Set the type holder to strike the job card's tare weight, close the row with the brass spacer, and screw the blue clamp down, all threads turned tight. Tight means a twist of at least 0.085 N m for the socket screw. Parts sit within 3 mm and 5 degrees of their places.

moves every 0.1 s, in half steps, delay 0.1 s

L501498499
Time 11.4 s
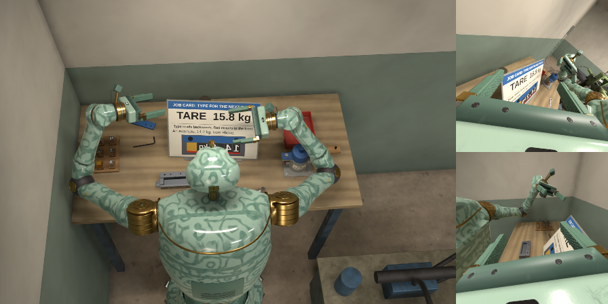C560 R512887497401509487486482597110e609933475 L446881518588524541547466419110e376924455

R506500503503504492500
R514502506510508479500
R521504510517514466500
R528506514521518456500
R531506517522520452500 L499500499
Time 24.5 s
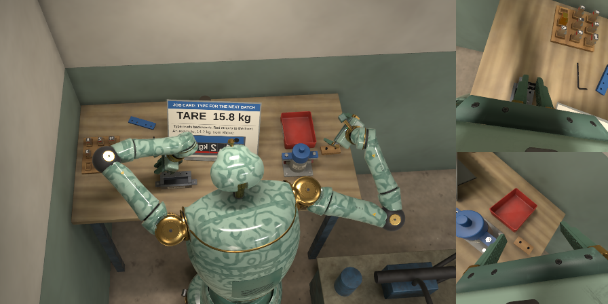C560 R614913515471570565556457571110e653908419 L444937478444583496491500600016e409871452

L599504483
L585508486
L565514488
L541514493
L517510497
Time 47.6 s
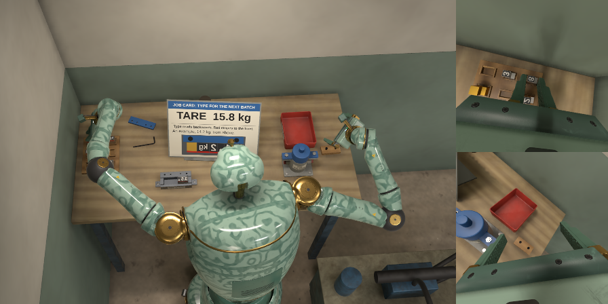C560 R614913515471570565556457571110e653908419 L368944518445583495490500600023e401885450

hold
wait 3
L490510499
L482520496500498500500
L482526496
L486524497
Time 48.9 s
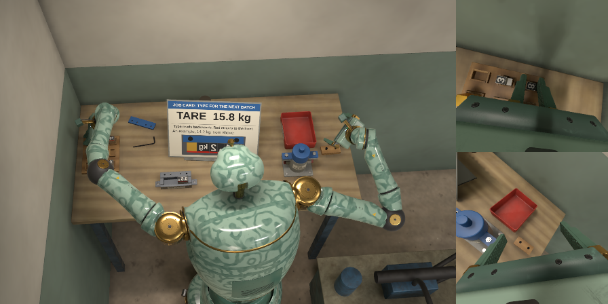C560 R614913515470570565556457571110e653908419 L364951518445583494490500599023e400890451

L500500500500500500485
hold
hold
hold
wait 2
L500468500
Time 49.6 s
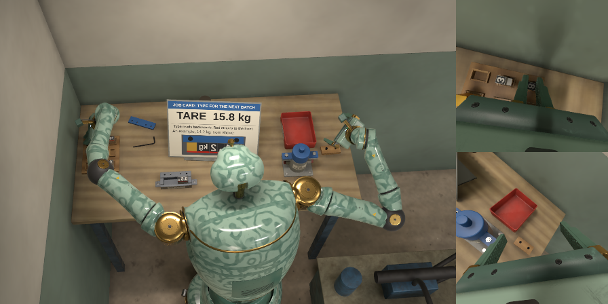C560 R614913515470570565556457571110e653908419 L364951518444583494490500599016e400890451

L504440496
L525430486
L551442474
L573466463
L589488456
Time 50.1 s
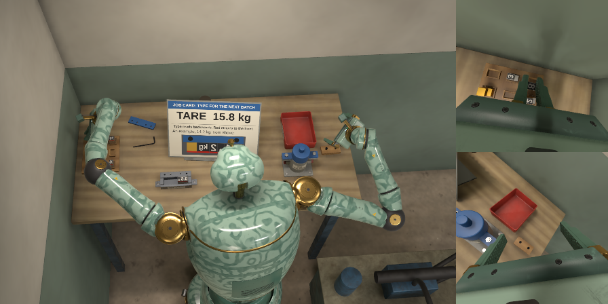C560 R614913515471570565556457571110e654908419 L369939516444583495490499599016e400882447

L593498454
L595498453499500499500
L595498453
L595498453
L595498453
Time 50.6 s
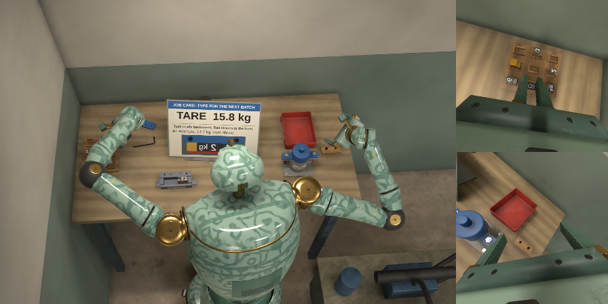C560 R614913515470570565556457571110e654908419 L393937504444583495490499600016e398876441

L596500454e514478508
L597500453499502499500e518480515
L595500453
L595498453
L595500453
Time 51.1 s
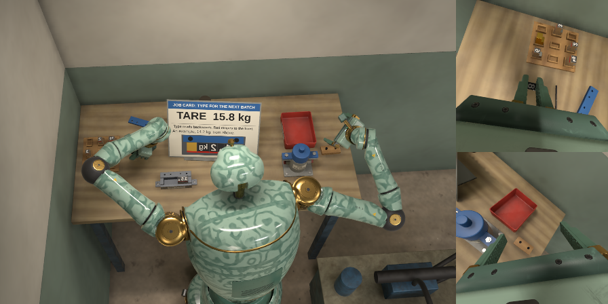C560 R614913515471570565556457571110e654908419 L418937492444583496492500600016e401872443

L597500453
L595500453
L595500453500500500500
L592502456
L580508461
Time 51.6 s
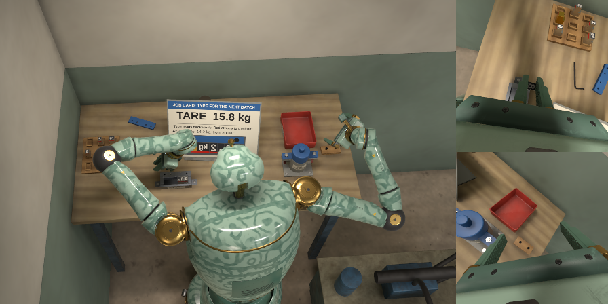C560 R614913515471570565556457571110e654908419 L445937479444583496492499600016e413871457

L561514470499500499500
L535514481
L516510493
hold
hold
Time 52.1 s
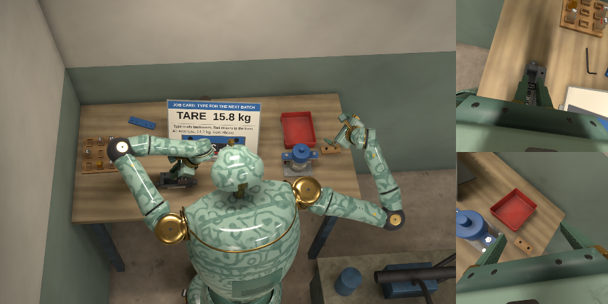C560 R614913515471570565556457571110e654908419 L456940474444583496492500600016e419874463

hold
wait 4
L500516497
L500532497499500501500
L499538499
L500536500
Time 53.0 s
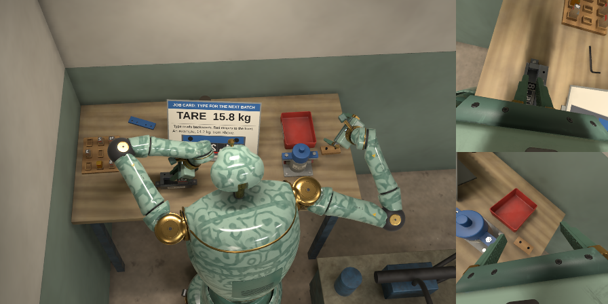C560 R614913515470570565556457571110e654908419 L457943474444583495492500600016e419877464

L501530499
L501524499
L503512500
L504504499
L504500499
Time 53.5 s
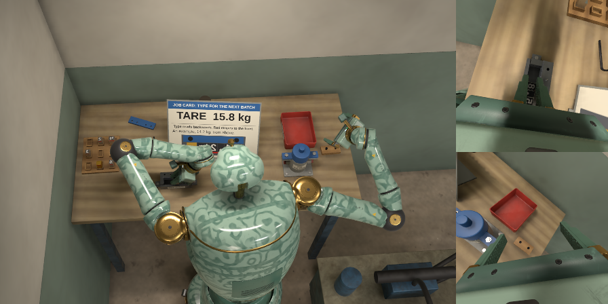C560 R614913515471570565556457571110e654908419 L457951474444583495492500600016e420882467

hold
hold
L501500499499500499510
L501500499499500499507
hold
hold
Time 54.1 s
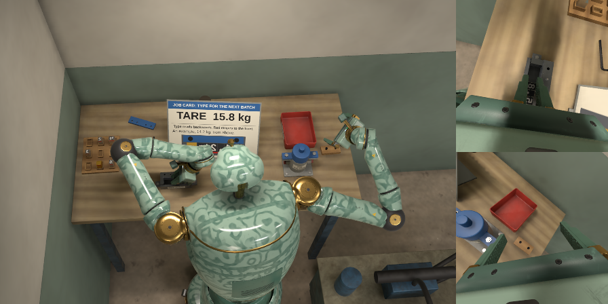C560 R614913515470570565556457571110e653908419 L457951474444583495491500600016e420882467

hold
hold
hold
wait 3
L494468503
L483442511
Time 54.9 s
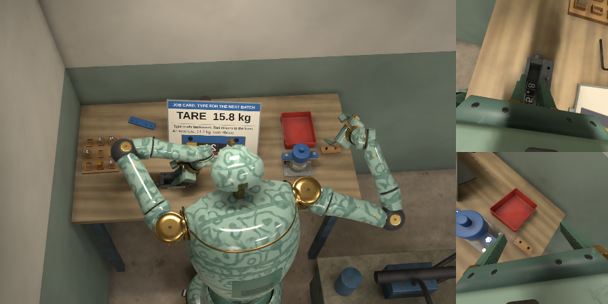C560 R614913515470570565556457571110e654908419 L457951474444583495492501600023e420882467

L455452531
L428478553
L413494563
L411498564
L413498565
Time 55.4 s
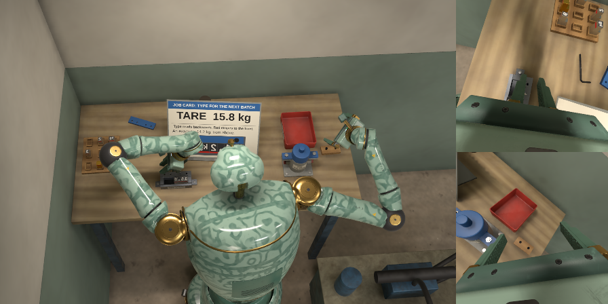C560 R614913515470570565556457571110e654908419 L443942484445583494491501600023e412874457

L411496567503502500500
L410498565
L410498565
L411498564
L413498565
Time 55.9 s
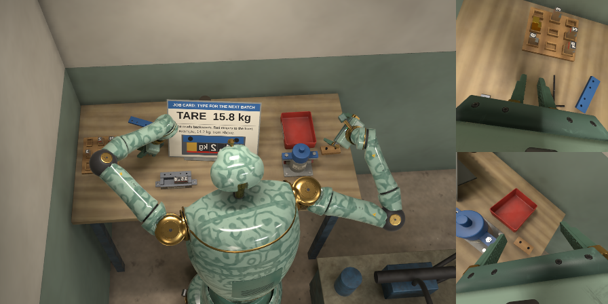C560 R614913515470570565556457571110e654908419 L418942503445583495492501600023e405875450

L410498565
L414500564
L427508554
L444514543
L468514524
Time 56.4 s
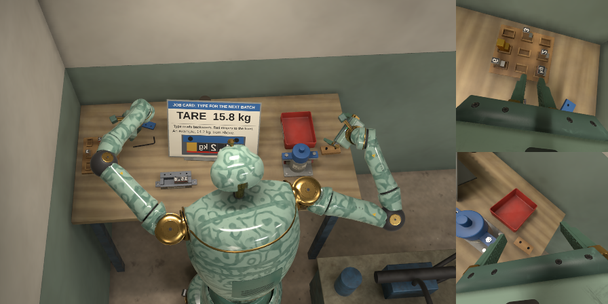C560 R614913515471570565556457571110e654908419 L397942517445583495492501600023e405879453

L487510510
hold
L501502501501500501500
hold
L501500499
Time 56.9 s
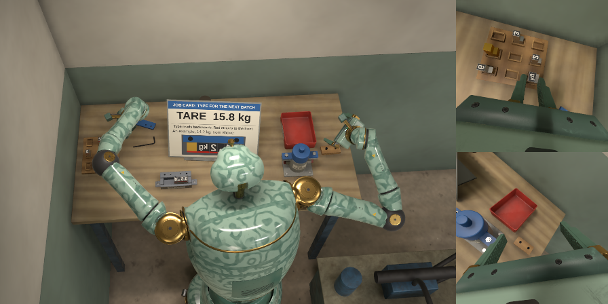C560 R614913515470570565556457571110e654908419 L393944520444583495492500600023e406881455

hold
hold
hold
L489510500
L479520499500498500500
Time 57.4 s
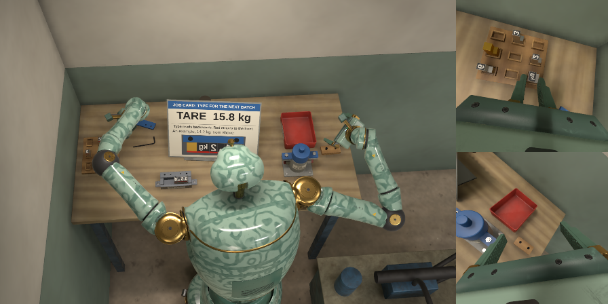C560 R614913515470570565556457571110e654908419 L393944520444583496492500600023e406881455

L479524499
L486522500500498500500
L493518499
L496514499
L496508499
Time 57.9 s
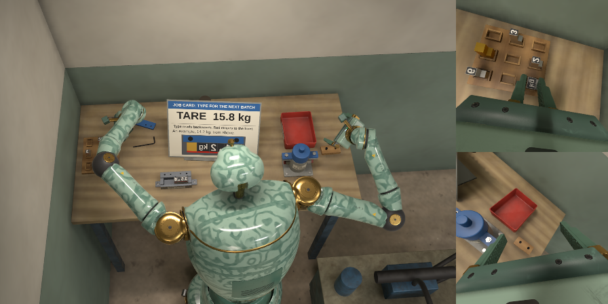C560 R614913515470570565556457571110e654908419 L389950520444583495491500600023e405885455

hold
hold
L501498499500500500485
hold
hold
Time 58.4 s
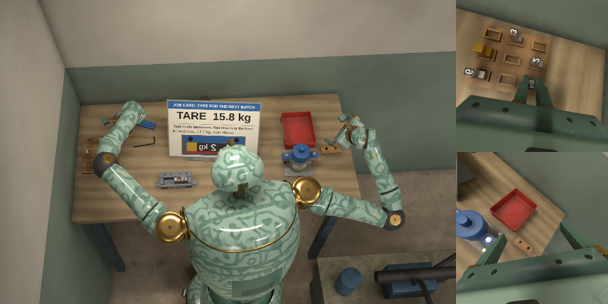C560 R614913515470570565556457571110e654908419 L389951520444583495491500600016e405886455

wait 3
L500470500
L504440496
L523430483
L545442466
L565466452
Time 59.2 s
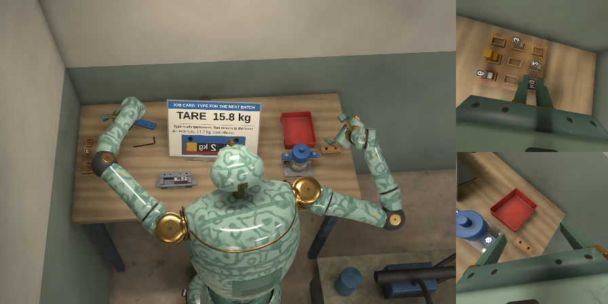C560 R614913515470570565556457571110e654908419 L392940518444583495491500600016e405878451

L578488442
L582498437
L583498436
L585498437499500499500
L585500437
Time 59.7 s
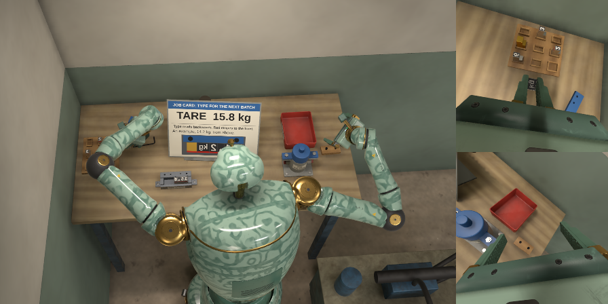C560 R614913515470570565556457571110e654908419 L410937505444583495491500600016e404873448

L585500437
L585500437
L585500437497500500500
L583500436
L585500437
